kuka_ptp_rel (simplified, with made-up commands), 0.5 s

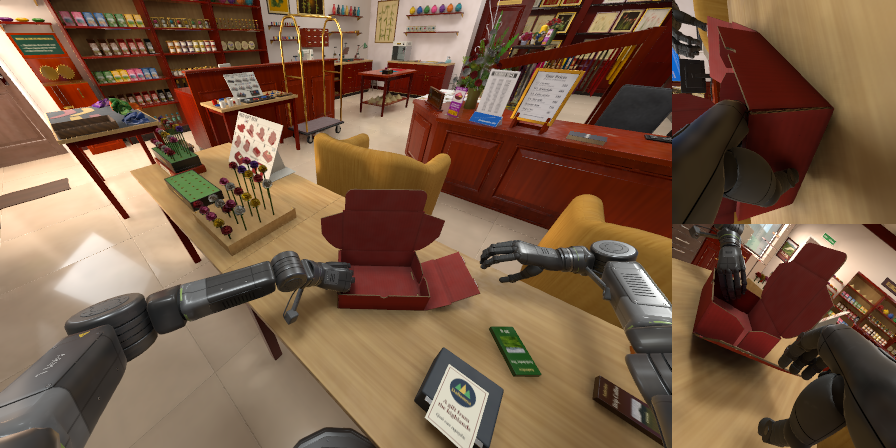R joints 48 49 -22 39 118 -95 -96, 503 -429 896, 17 50 -85, 28 80 53, 57, tips 15 11 124, 21 82 125, 4 83 125, -13 83 121, -28 85 109. L joints 58 32 -78 98 53 -37 -46, 509 4 828, 63 -6 -77, 15 99 4, 4, tips 14 -38 124, 22 -57 125, 4 -56 123, -12 -53 121, -27 -55 109. Torso joints 298. Base. Head 2 38. Camera 96 0 1399, 77 2 -64, 3 -100 0

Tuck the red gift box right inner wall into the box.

R: PTP_REL {A1 -0.01, A2 0.01, A3 0.06, A4 -1.00, A5 -0.51, A6 0.11, A7 -0.88}
R: GRIP(56.3)
R: SET_thumb({thumb_x 0.0, thumb_y 2.2, thumb_z 0.1})
R: SET_index({index_x 0.0, index_y -1.1, index_z 0.0})
R: SET_middle({middle_x 0.0, middle_y -1.1, middle_z 0.5})
R: SET_ring({ring_x 0.0, ring_y -1.1, ring_z 0.0})
R: SET_little({little_x 0.4, little_y -1.0, little_z 0.0})
L: GRIP(0.0)
L: SET_thumb({thumb_x -1.1, thumb_y 1.0, thumb_z 0.2})
L: SET_ring({ring_x -0.3, ring_y 1.1, ring_z -0.9})
